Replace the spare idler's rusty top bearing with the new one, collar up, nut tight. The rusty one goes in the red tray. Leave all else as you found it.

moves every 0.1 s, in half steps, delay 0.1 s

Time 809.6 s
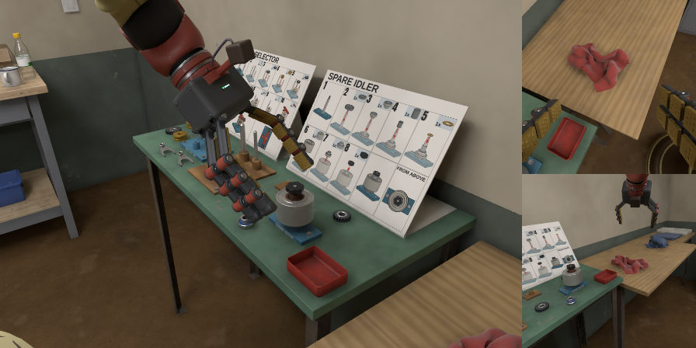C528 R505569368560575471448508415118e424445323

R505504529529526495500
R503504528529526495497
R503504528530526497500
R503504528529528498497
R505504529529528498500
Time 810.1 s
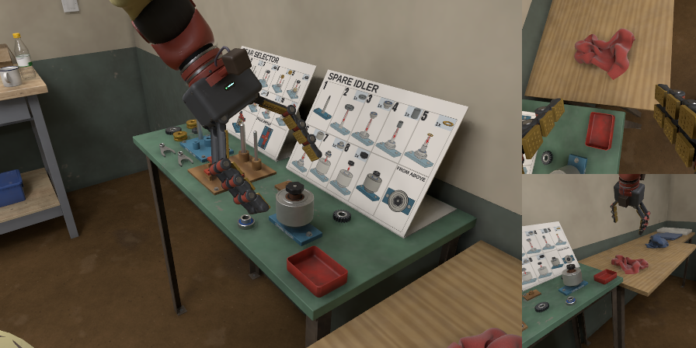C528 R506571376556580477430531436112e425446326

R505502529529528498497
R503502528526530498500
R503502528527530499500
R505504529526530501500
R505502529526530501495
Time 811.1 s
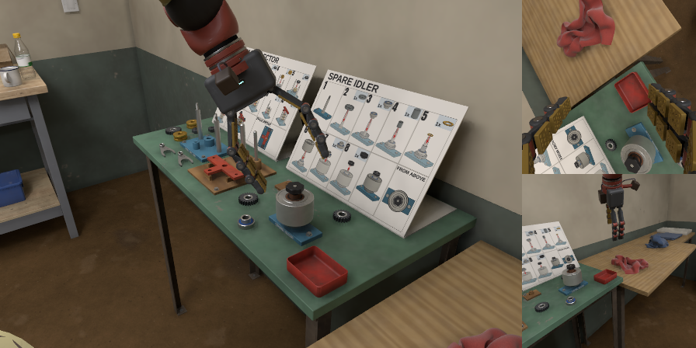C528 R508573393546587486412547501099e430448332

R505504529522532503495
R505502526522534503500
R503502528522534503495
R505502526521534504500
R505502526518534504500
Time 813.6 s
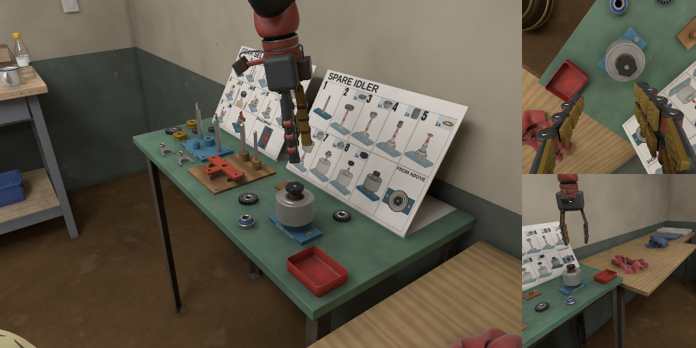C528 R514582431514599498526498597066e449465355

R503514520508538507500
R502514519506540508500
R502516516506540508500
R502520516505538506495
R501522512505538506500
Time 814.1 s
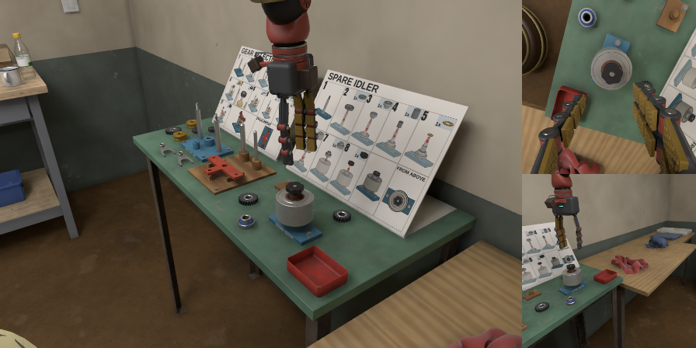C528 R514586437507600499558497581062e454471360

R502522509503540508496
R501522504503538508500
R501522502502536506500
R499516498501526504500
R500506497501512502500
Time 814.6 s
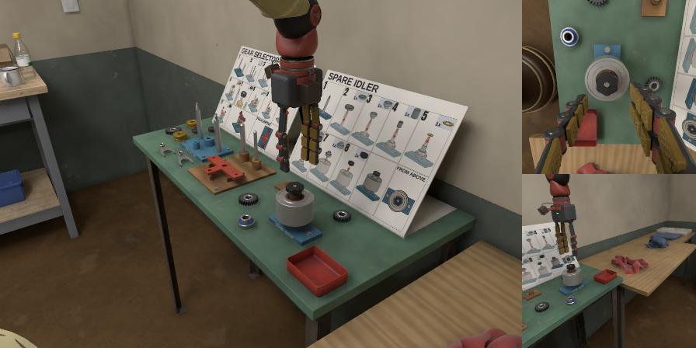C528 R515593440500600499582500557055e458476363

R500496497
hold
hold
hold
hold
R499494496
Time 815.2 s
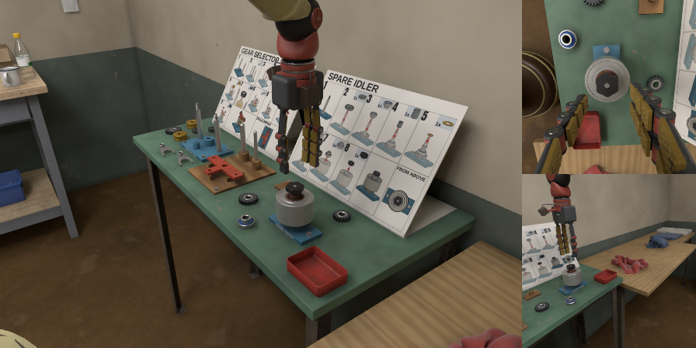C528 R515594439500600500583500555055e458476364

hold
hold
hold
hold
R497512500
R496528501500500500496
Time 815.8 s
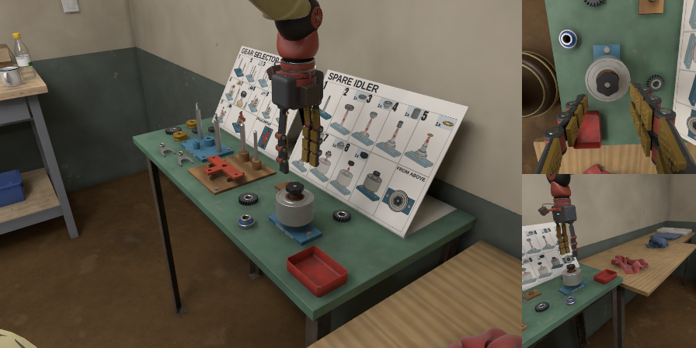C528 R515593439500600500583500555055e458476363

R493542500
R494542502
R494536499
R498528497
R500520497
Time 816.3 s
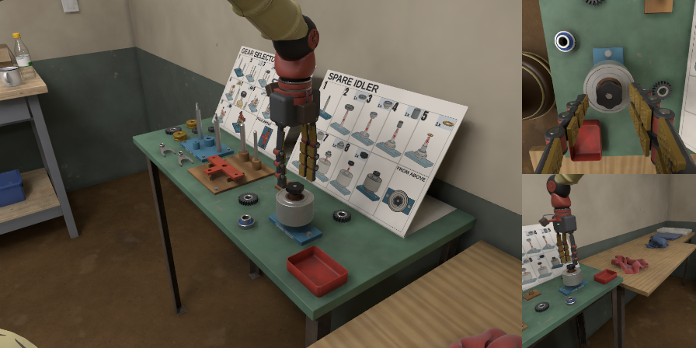C528 R513603440500600500583500555052e459480366

R499518496
R500510497
hold
R500498497
R499498498500500500476
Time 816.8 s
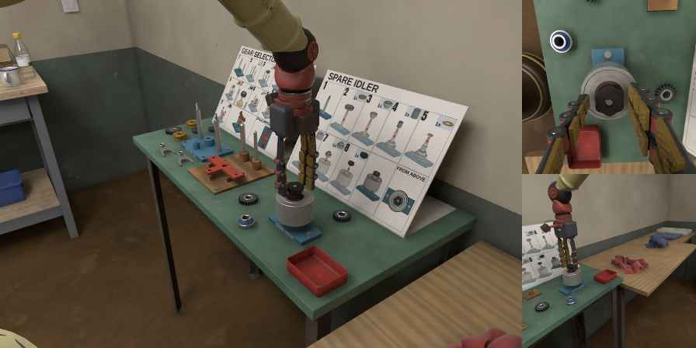C528 R513607440500600500583500555051e460482367

hold
R499496498
hold
hold
hold
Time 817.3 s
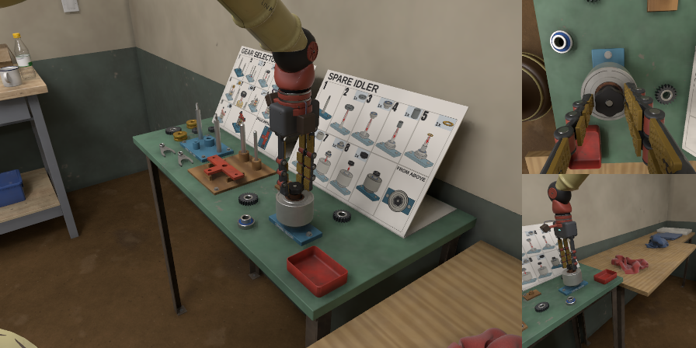C528 R513607440500600500583500555037e460482368

hold
hold
hold
hold
hold
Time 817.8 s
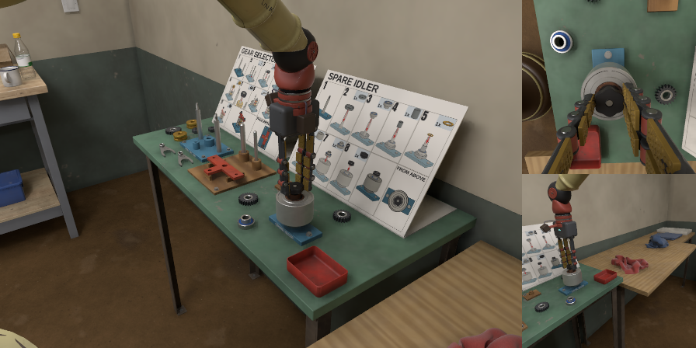C528 R513607440500600500583500556036e460482368

hold
R499496496500478500500
R499496496500452500500
R500496497500420500500
R500496497500398500500
R500496497500390500500
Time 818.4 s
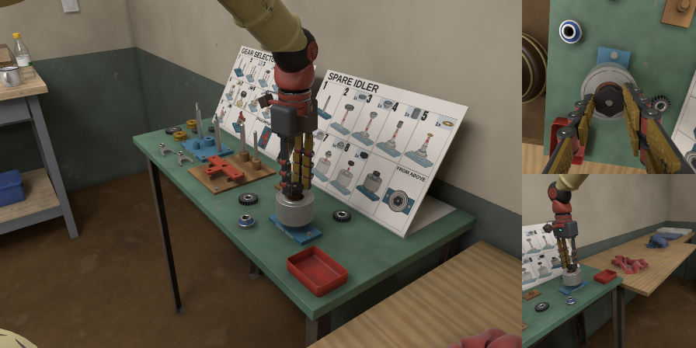C528 R513607440500600500563500578036e460482367

R500496497498388501500
R500496497498388501500
R500496497498388501500
R500496497498388501500
R499496498498390501500
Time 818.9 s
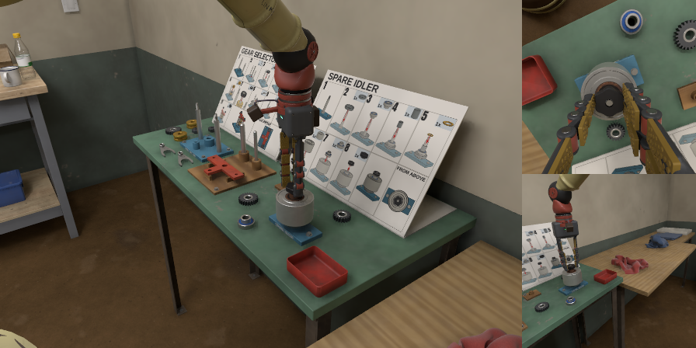C528 R513607440500600500478500598036e460482367

R499496498500390500500
R499496498500388500500
R499496498500388500500
R499496498500388500500
R498496497500388500500
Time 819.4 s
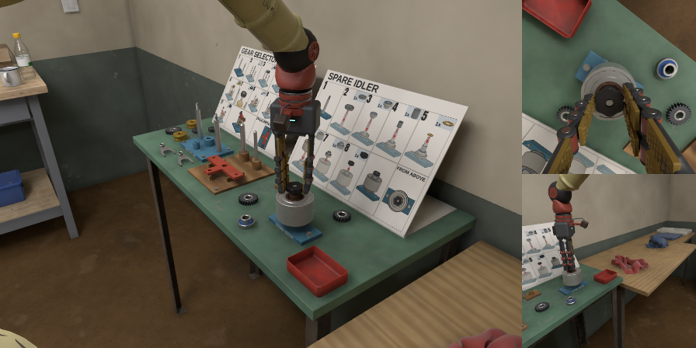C528 R514607440500600500406500534036e460482367

R498496497500388500500
R498496497500388500500
R498496497500390500500
R498496497500390500500
R498496497500388500500
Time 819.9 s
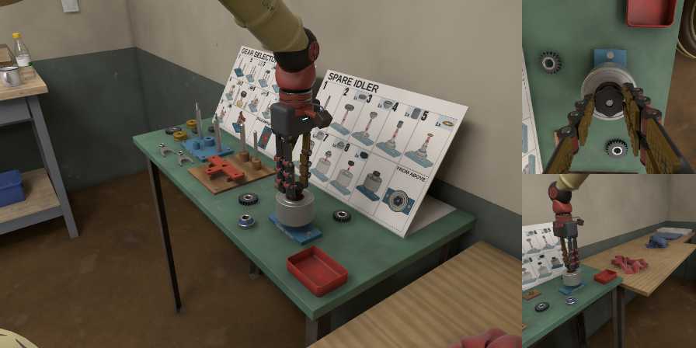C528 R514607440500600500427500432036e460482367

R498496497500388500500
R498496497500388500500
R498496497500388500500
R498496497500394500511
R498496497500422500500
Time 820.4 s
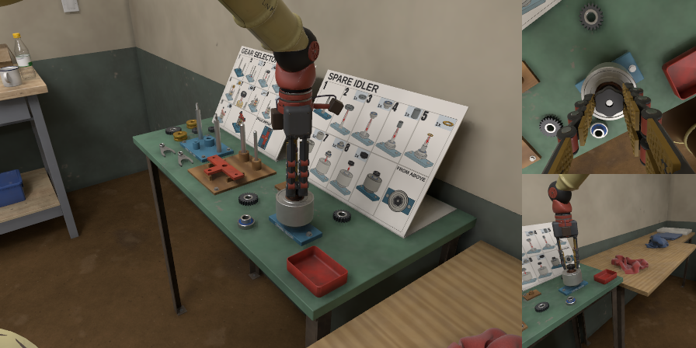C528 R514607440500600500518500402036e460482367

R499496496500454500500
R499496496500480500500
hold
hold
R499498498500500500500
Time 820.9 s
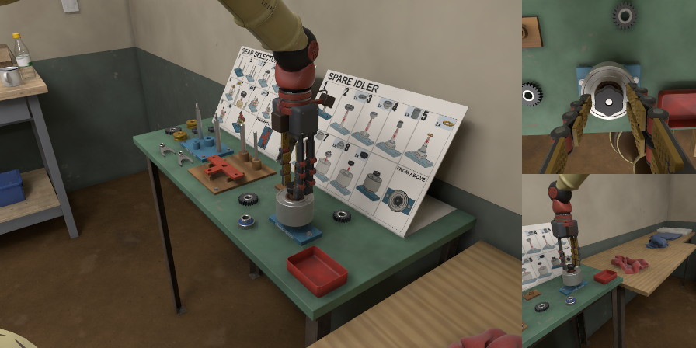C528 R513607440500600500555500416048e460482367

hold
hold
hold
R500496497500546500500
R500496497500594500500
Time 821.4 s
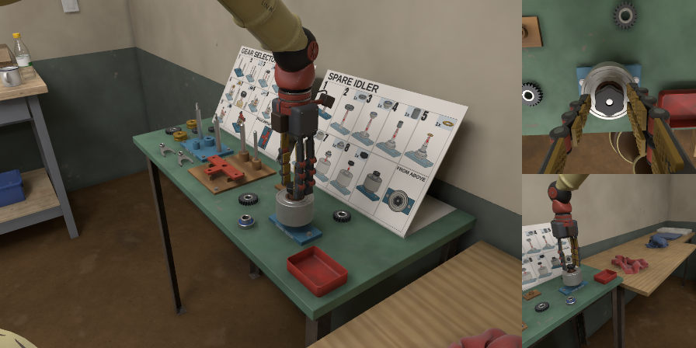C528 R513607440500600500555500416047e460482367

R500498497500616500500
R499498496500616500500
R500496497500616500500
R500496497500616500500
R500496497500618500500
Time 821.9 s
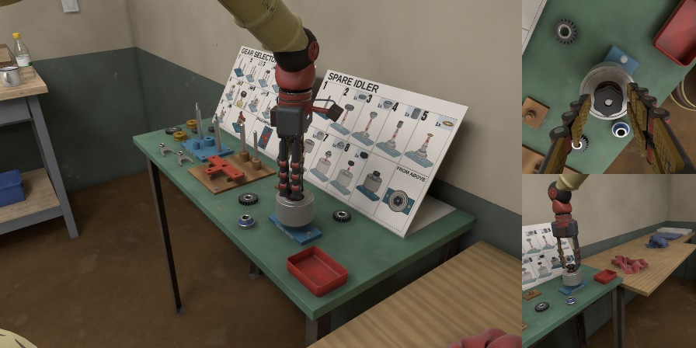C528 R513607440500600500465500406047e460483367

R500496497499618498500
R499496498499616498500
R499496498500616500500
R500496497502616499500
R500496497502616499500
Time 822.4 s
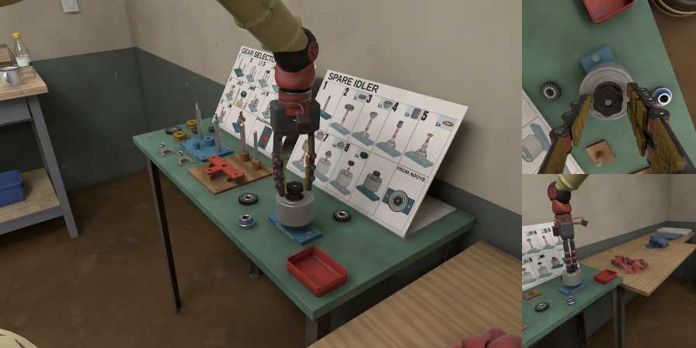C528 R513607440500600499401500484047e460483367

R499498496500616500500
R499498496500616500500
R500496497500618500500
R499496498500618500500
R499496498500616500500
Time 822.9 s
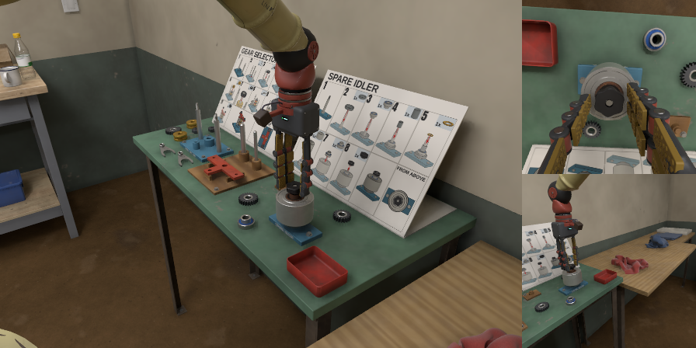C528 R513607440500600500445500584047e460483367

R500498497500616500500
R500496497502616499500
R499496496502616499500
R498496497500616500500
R499498498500616500500
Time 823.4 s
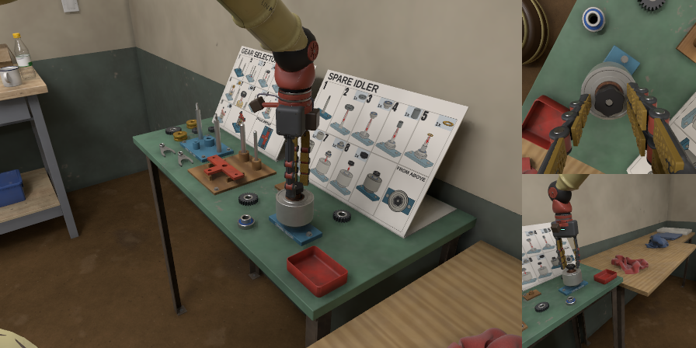C528 R513607440500600500545500589047e460483367

R502498499500616500500
R500496497500614500486
R499496496500600500500
R498496497502580499500
R498496497502546499500
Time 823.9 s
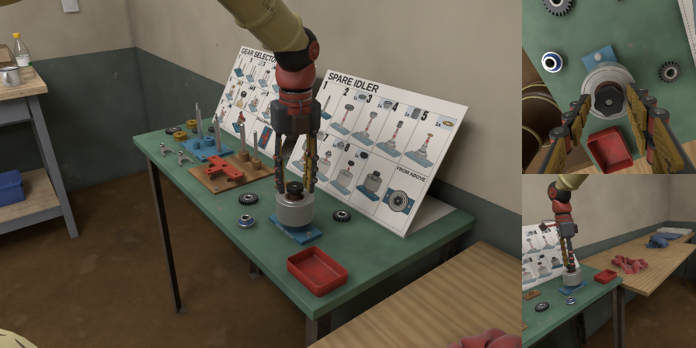C528 R513607440499600499598501521047e460483367

R500496497
R502496499500494500500
R500498497500478500493
R499498498500442500500
R499496498500406500500
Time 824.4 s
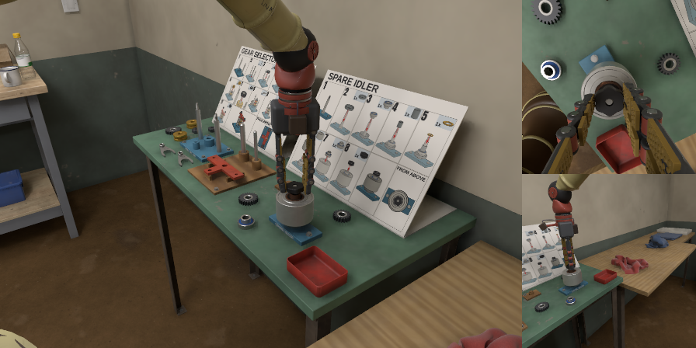C528 R513607440500600500600500507037e460483367

R499496498500386500500
R499496498500384500500
R499496498500384500500
R499496498498384501500
R499496498498382501500
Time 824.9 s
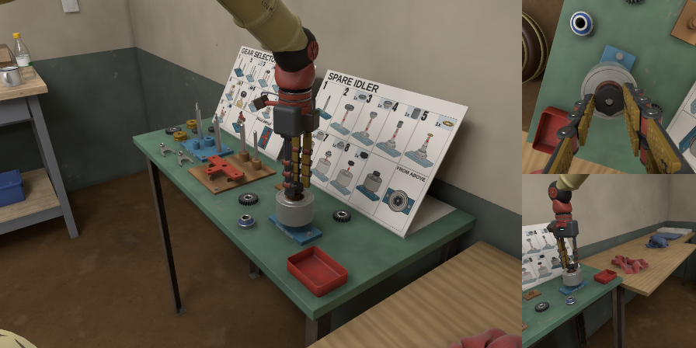C528 R514607440500600500553500585036e460483367

R498496497498382501500
R498496497498384501500
R498496497498384501500
R498496497498384501500
R498496497498382501500
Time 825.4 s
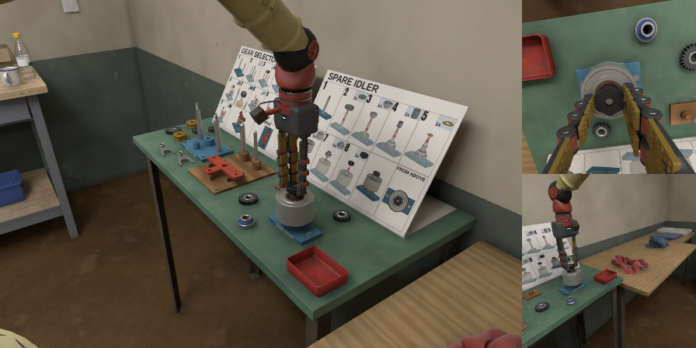C528 R514607440500600500444500583036e460483367

R498496497498382501500
R498496497498384501500
R496496495500384500500
R496496495500384500500
R496496495498382501500
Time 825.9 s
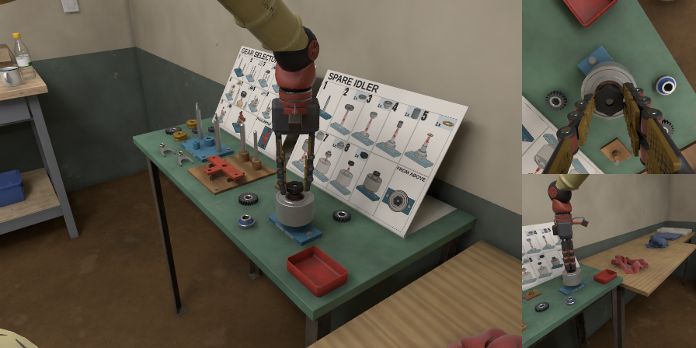C528 R514607440500600501400500493036e460483367

R498496494497382500500
R499496496500384500500
R499496496500384500500
R499496496500384500500
R499496496500382500500
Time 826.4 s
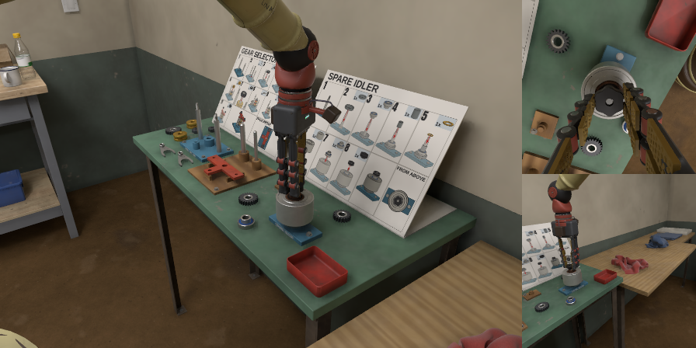C528 R513607440500600500447500415036e460483367

R499496496500382500500
R499496496500388500510
R499498496500408500500
R499498496500434500500
R500498497500464500500
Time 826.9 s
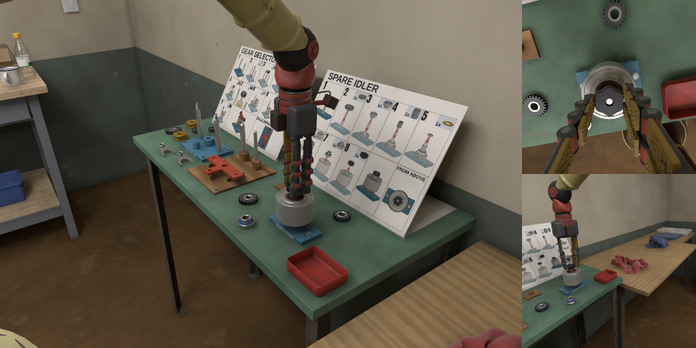C528 R513607440500600500546500411037e460483367

R500496497
Re510500517
hold
hold
Re509506516
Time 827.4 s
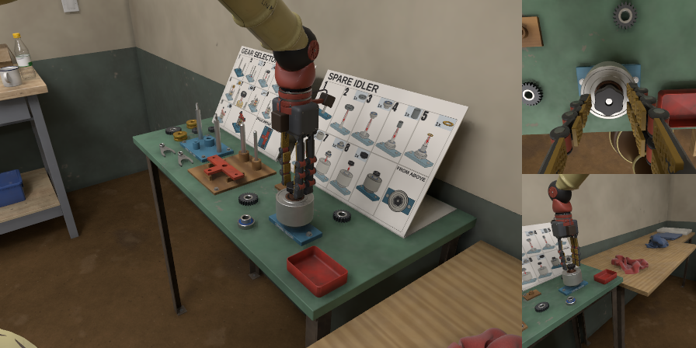C528 R513607440500600500555500416047e460482367

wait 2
R500498497500544500500
R500498497500590500500
R500498497500610500500
R500496497500612500500
R499496498500612500500
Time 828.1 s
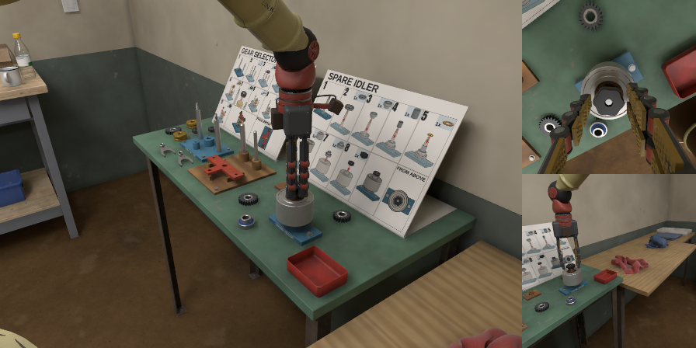C528 R513607440500600500508500400047e460483367

R499496498500612500500
R500496497499612498500
R499496496499612498500
R498496497500610500500
R499496498500610500500
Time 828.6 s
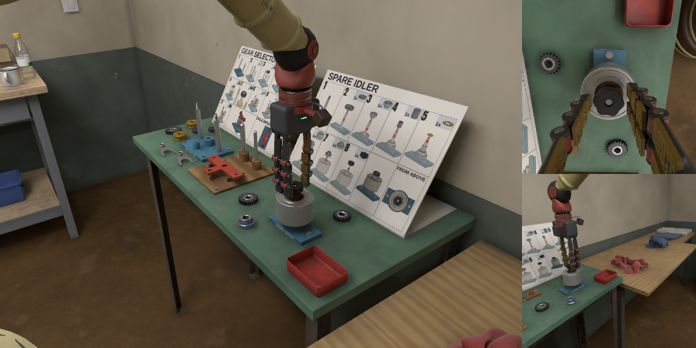C528 R513607440500600500414500448047e460483367

R500496497500612500500
R500498497500612500500
R499498496502612499500
R500496497502612499500
R500496497500612500500
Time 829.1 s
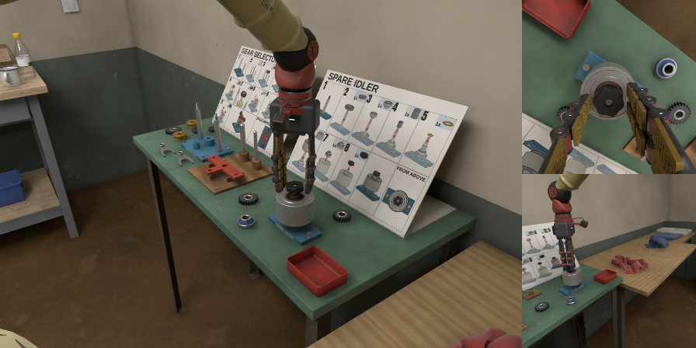C528 R513607440500600500410500544047e460483367

R500496497500612500500
R500498497500610500500
R499496498500610500500
R499496498500612500500
R499496496500612500500
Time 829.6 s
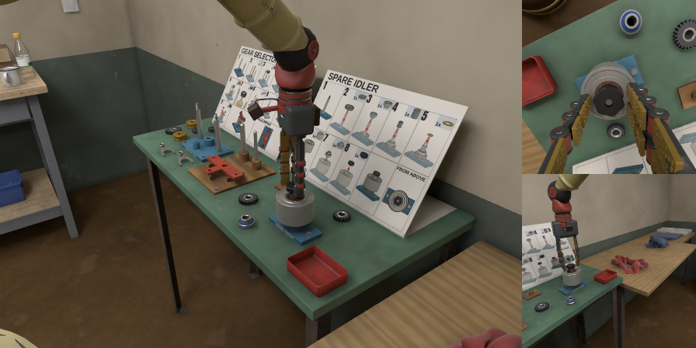C528 R513607440500600500479500598047e460483367

R499498496500612500500
R500496497502612499500
R499496498502612499500
R499496498500612500500
R500496497500610500500
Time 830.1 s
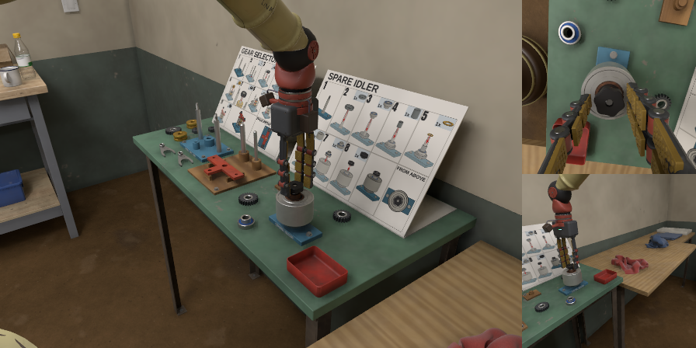C528 R513607440500600500571500570047e460483367

R500496497500606500486
R499496496500580500500
R499496496500550500500
R500496497502524499500
R499498498502506499500
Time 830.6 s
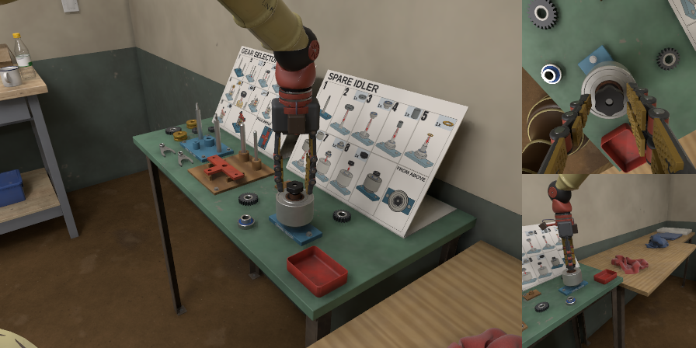C528 R513607440499600500600501499047e460483367

R499496498500492500500
R499496498500478500500
R500496497500442500500
R500496497500406500500
R499496498500388500494
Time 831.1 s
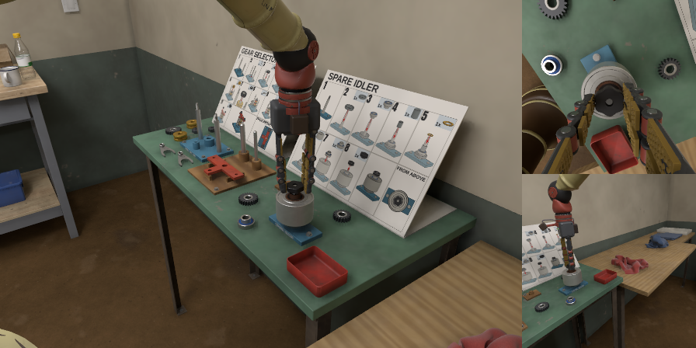C528 R513607440500600500597500524037e460483367

R499496498500384500500
R499496498500384500500
R499496498500382500500
R499496498498382501500
R499496498498384501500
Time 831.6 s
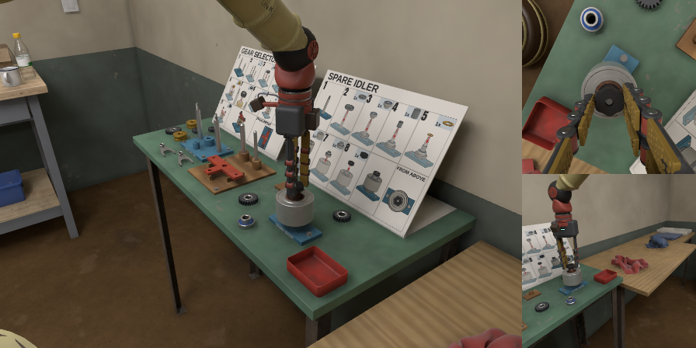C528 R514607440500600500528500596036e460483367

R498496497498384501500
R498496497498384501500
R498496497498382501500
R498496497498382501500
R498496497498384501500
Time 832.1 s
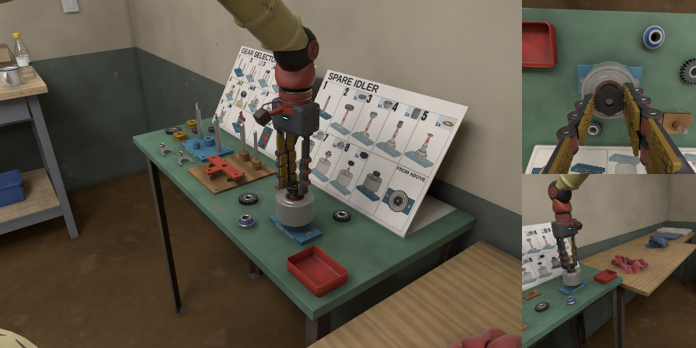C528 R514607440500600500431500572036e460483367

R498496497498384501500
R498496497498384501500
R496496495500382500500
R496496495500382500500
R499496496498384501500
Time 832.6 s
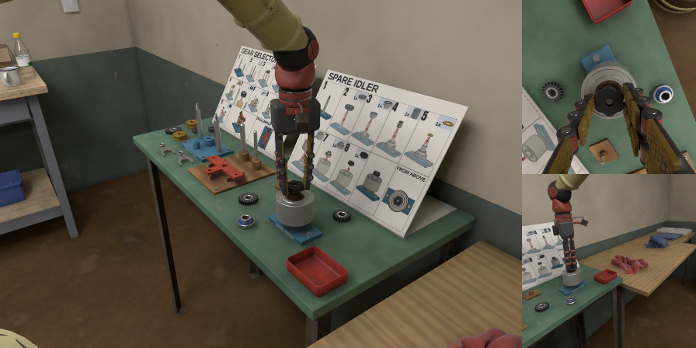C528 R514607440500600500403500476036e460483367

R499496496498384501500
R499496496500384500500
R499496496500382500500
R499496496498382501500
R499496496498384501500
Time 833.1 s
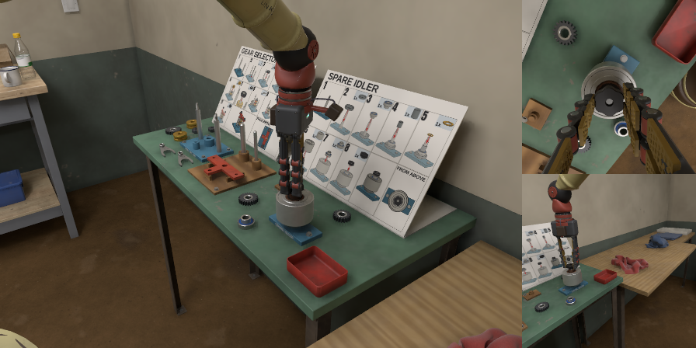C528 R513607440500600500472500404036e460483367

R499496496500388500510
R499496496500402500500
R499496496500424500500
R500496497500458500500
hold
